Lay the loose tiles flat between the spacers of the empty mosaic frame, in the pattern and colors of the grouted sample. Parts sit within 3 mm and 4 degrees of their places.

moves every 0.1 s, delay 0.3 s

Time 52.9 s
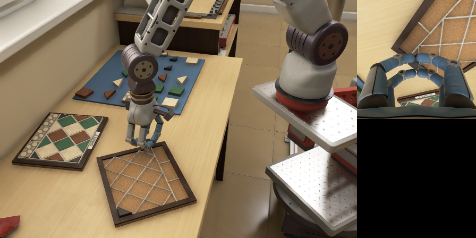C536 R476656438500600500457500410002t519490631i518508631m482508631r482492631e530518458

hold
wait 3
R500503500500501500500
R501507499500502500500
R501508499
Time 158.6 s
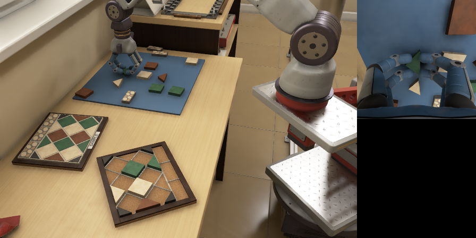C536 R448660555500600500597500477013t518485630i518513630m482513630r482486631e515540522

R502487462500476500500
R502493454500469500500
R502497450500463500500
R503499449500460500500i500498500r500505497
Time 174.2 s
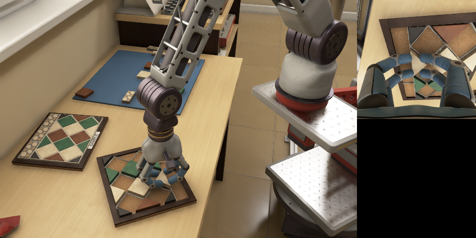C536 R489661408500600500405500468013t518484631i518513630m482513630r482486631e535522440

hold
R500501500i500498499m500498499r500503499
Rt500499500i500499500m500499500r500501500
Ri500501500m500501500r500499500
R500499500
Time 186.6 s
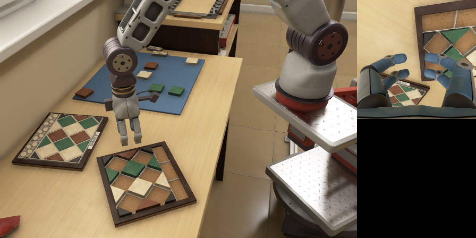C536 R464652445500600500526500404036t518473631i518525631m482525631r482475631e526521461

R505500555500504500500
R505500555500504500500
R506500555501504499500
R505500555501504499500
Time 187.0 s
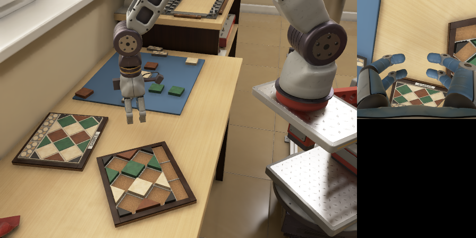C536 R466651468500600499519500402040t518472631i518528631m482528631r482472631e527517474

R505500555501504500500
R505500555500505500500
R505500555500505500500
R505500555501504500500
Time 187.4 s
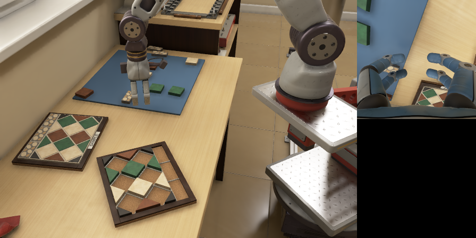C536 R468651492500600499514499401040t518472631i518528631m482528631r482472631e528515486

R505500555501504500500
R505500555501504500500
R505500555501504500500
R504500554500505500500
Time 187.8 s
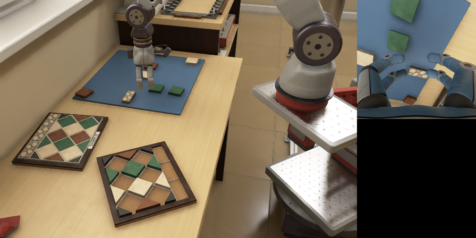C536 R471651516500600500507500400040t518472631i518528631m482528631r482472631e530516499

R505500555500505500500
R505500555501504500500
R504500555501504500500
R504500555501504500500
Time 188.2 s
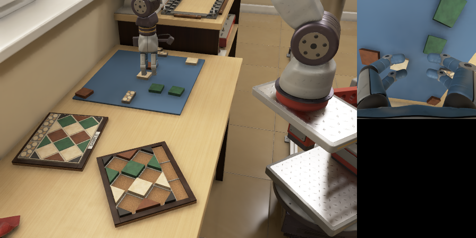C536 R473651537500600499501499400040t518472631i518528631m482528631r482472631e531518512

R505500555500505500500
R505500555500505500500
R505501554501504500500
R505503552501504500500
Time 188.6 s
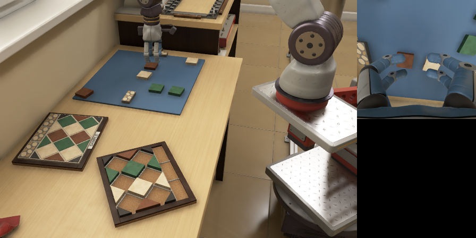C536 R475651564500600500494500400040t518472631i518528631m482528631r482472631e532522524

R504505549501504500500
R503509540501504500500
R502512528500504500500
R501512516500505500500
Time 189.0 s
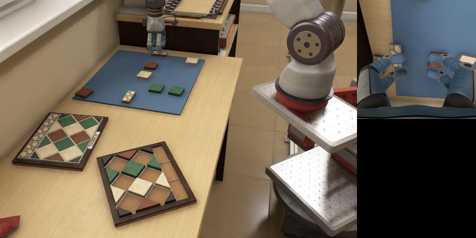C536 R478652587500600500487500401040t518472631i518528631m482528631r482472631e534530537

R501510507501504500500
R501505502501502500500
R500502500
hold
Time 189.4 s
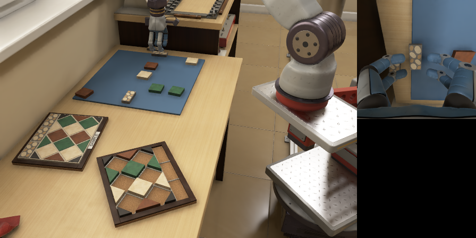C536 R479656598500600499482499402040t518472631i518528631m482528631r482472631e533537545

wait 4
R501504500500501500500t500504500i500496500m500496500r500504500
R502508500t500503499i500498499m500497499r500503499
R502510500500501500500t500504499i500495498m500495498r500506498
R500509500t500502500i500498500m500498500r500502500
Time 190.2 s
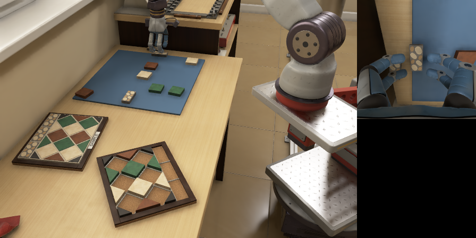C536 R479657598500600500480500402040t518472631i518528631m482528631r482472631e533538545

R500508500t500499500i500498500m500498500r500502500
R500505500t500499501i500500501m500500501r500499501
Ri500499500m500499500r500501500
R500501500t500501501i500500501m500501501r500499501
